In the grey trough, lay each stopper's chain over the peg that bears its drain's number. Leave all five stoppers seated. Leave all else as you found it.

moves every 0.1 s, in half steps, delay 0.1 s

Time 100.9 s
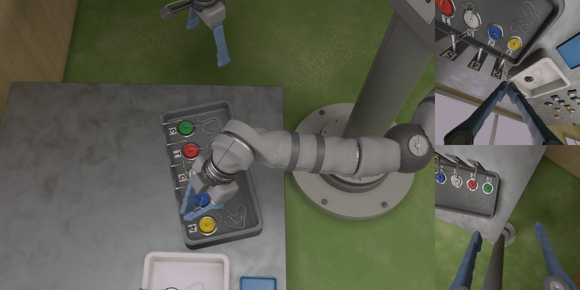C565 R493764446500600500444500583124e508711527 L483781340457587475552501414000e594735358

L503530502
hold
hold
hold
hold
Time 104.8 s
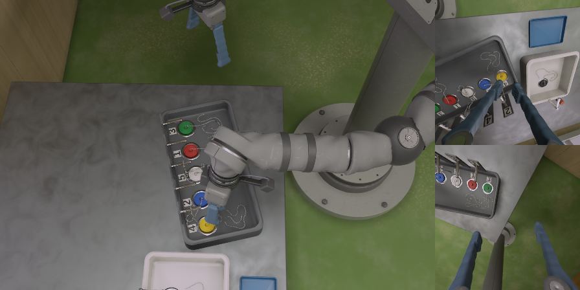C565 R493764446500600500444500583124e508711527 L497788344487597482465478409023e589732363

L518510502489538476500
L515512503489538476500
L513512502491538477500
L514514500491538477500
L514514500491538477500
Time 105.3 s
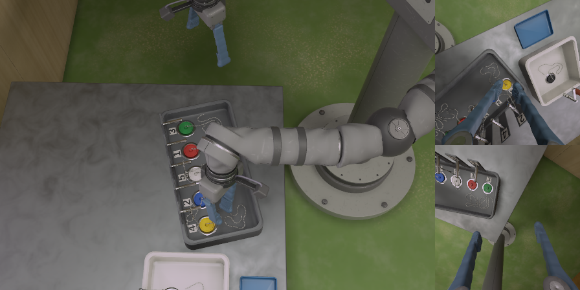C565 R493764446500600500444500583124e508711527 L501791344499597477434482427023e585732368

L513514502491538477500
L512516500491538477500
L512516500491536477500
L512518500491538477500
L510516499491538477500
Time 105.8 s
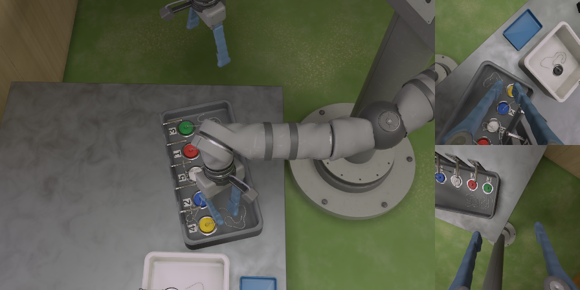C565 R493764446500600500444500583124e508711527 L504794344508595470414491450023e582733373

L510520499491536477500
L512530500492528483500
L512542500493520488500e503518499
L510552499
L506552502499504497500
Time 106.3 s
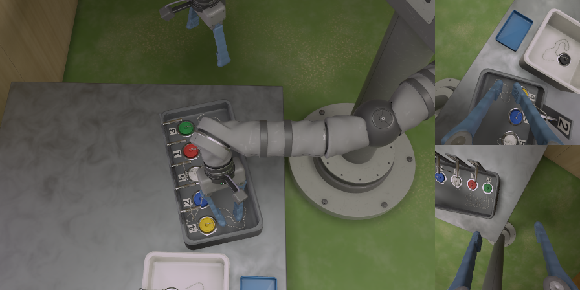C565 R493764446500600500444500583124e508711527 L506801344512592463405500468023e581737374

L503538502
hold
hold
hold
hold
L500512500
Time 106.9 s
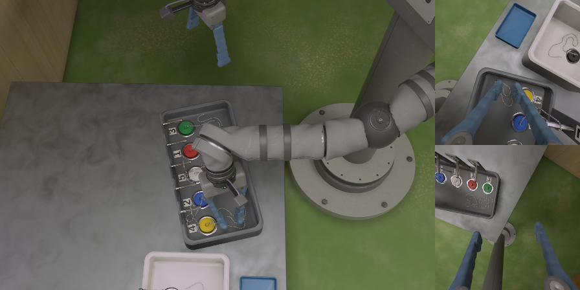C565 R493764446500600500444500583124e508711527 L507806344512592463405500469023e582739375

L500524500
L500534500
L500534500500500500486
L500528500
L500520500
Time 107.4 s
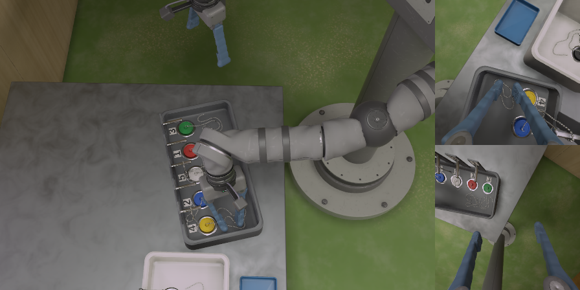C565 R493764446500600500444500583124e508711527 L507812344513592463405500469023e581742377

L500512500
L500512500
hold
L500514500
L501518498
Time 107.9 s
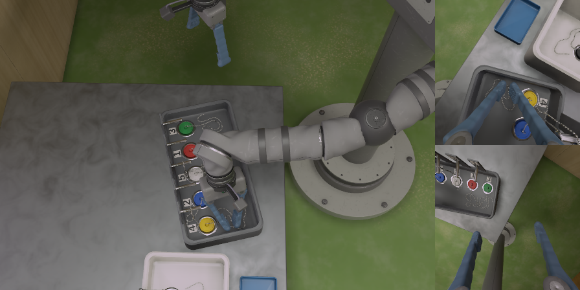C565 R494764446500600500444500583124e508711527 L507813344512592463405500469008e581742378

L501524498
L501530498
L501534498500500500495
L501536498
L501538498
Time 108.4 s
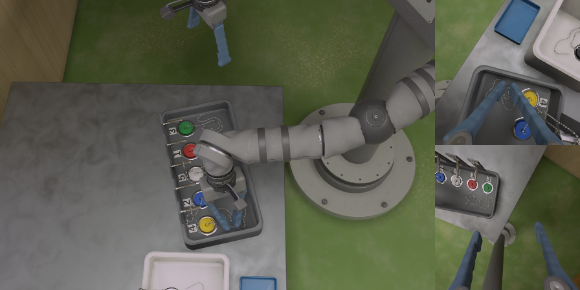C565 R494764446500600500444500583124e508711527 L507813344512592462405500469008e580742378

hold
L501540498
L504540498
hold
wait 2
L504530498
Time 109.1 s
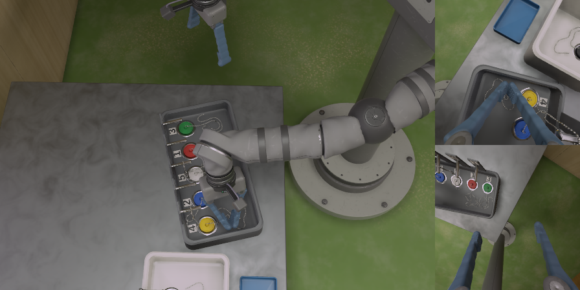C565 R494764446500600500444500583124e508711527 L506813344512592462405500469000e580742379

L504516498
L504494498
L503470499
L503446499
L500432500
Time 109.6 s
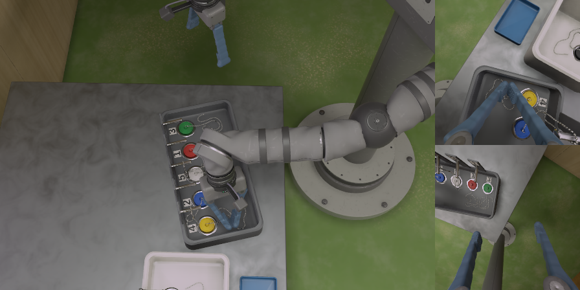C565 R493764446500600500444500583124e508711527 L507809344512592463405500469000e582741376

L501444498
L500458500
L500476500
hold
hold
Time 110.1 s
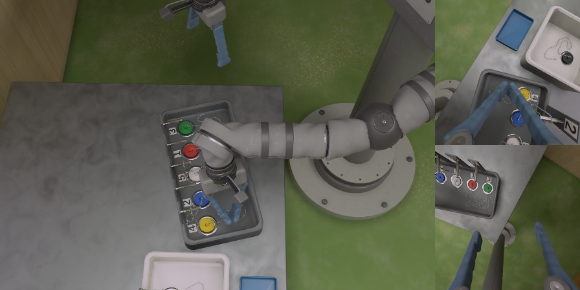C565 R493764446500600500444500583124e508711527 L507801344512592463405500469000e582738374

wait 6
L500498500
L499486502498500506500
L496468502497500512500e523486462
L492442502493500522500
L488420504491500528500
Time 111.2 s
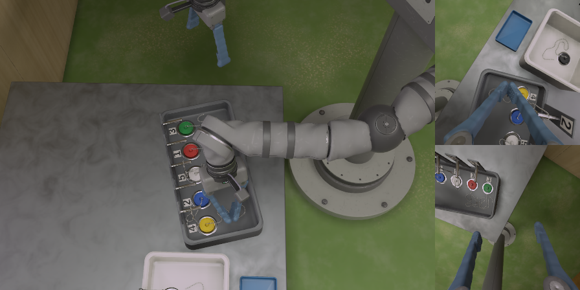C565 R493764446500600500444500583124e508711527 L506797344508592461405495469000e585736368

L483406511490500534500
L476398515489500538500
L465400525488500540500
L453410531488500540500
L436430535488500533500
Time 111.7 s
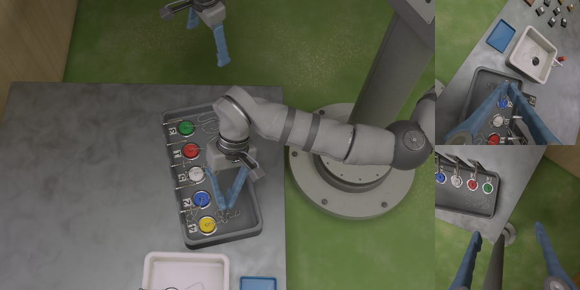C565 R493764446500600500444500583124e508711527 L502779347486588454409470470000e592731359

L437456526493500522500
L457478515
hold
hold
L499500502
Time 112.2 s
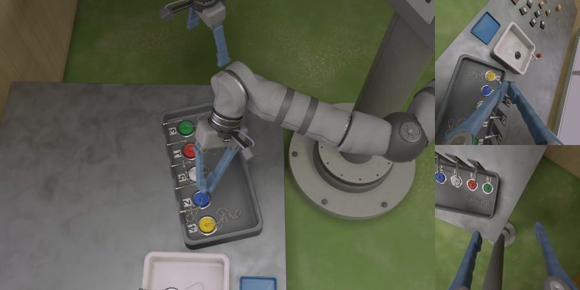C565 R494764446500600500444500583124e508711527 L492769352473582450415455472000e589728362

hold
L500500500500500500508
L503512499497508493500
L507526497497516483500
L509542497495526475500
L509550497493530471500
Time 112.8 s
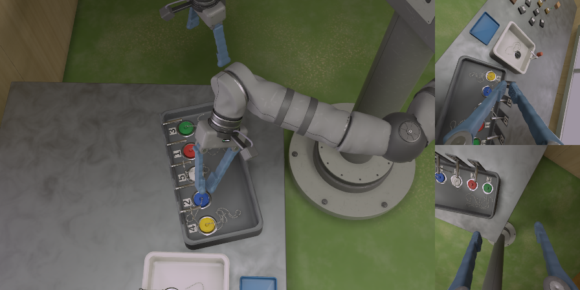C565 R493764446500600500444500583124e508711527 L492771352475583450411460478006e589729363

L511554498492534468500
L512554496490534467500
L511554498492534468500
L511552498492534468500
L510554499492534468500
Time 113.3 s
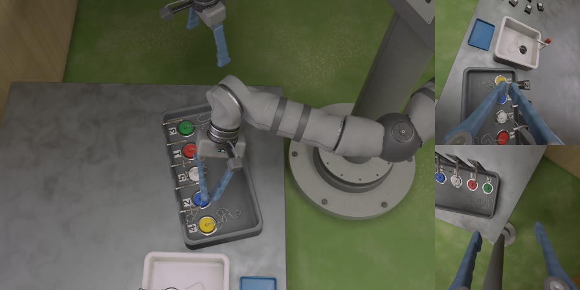C565 R493764446500600500444500583124e508711527 L494782351481585451402479501006e588732365

L509554497492534468500
L508564498494524477500
L507578497496514488500
L504582501
L503574499
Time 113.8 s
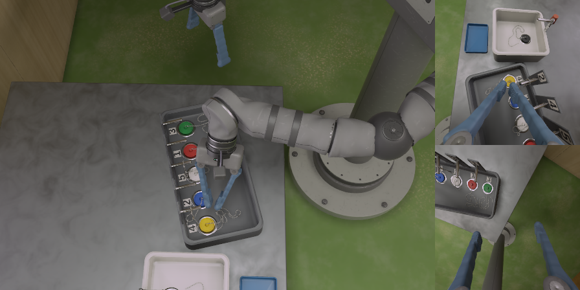C565 R493764446500600500444500583124e508711527 L496797350488585449403500523006e586740368

L500550500500500500500
L500526500
hold
hold
hold
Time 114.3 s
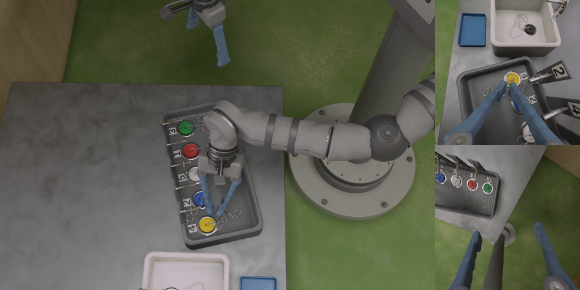C565 R493764446500600500444500583124e508711527 L496806350488585449403500523006e586743370

L500514500
L500526500
L502536501
L500532500
L500524500
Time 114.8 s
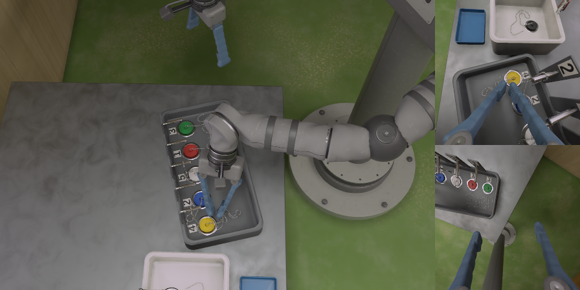C565 R493764446500600500444500583124e508711527 L497810350488585449403500523006e586745371

L500514500500500500494
L500506500
L500504500
L500504500
L500506500
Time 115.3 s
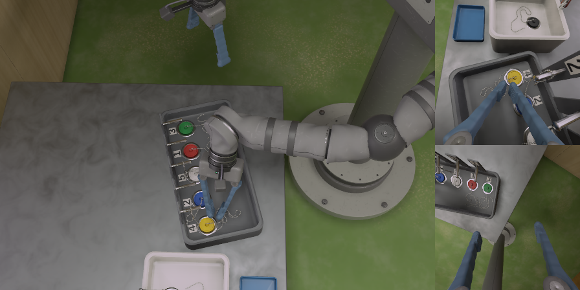C565 R493764446500600500444500583124e508711527 L497812350488585449403500523000e586746371

hold
L500506500
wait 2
L500494500
L500480500
L500462500
L500448500e502470487
